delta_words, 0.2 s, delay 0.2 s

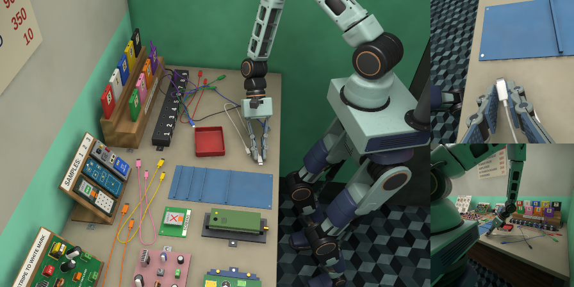R 148 1021 973, 7 77 -64, -99 0 -11, 15. Base. Camera 1044, 0 71 71, 100 0 0

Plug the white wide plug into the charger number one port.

R right 1 up 1 tipaway 0 close 15 B500500500
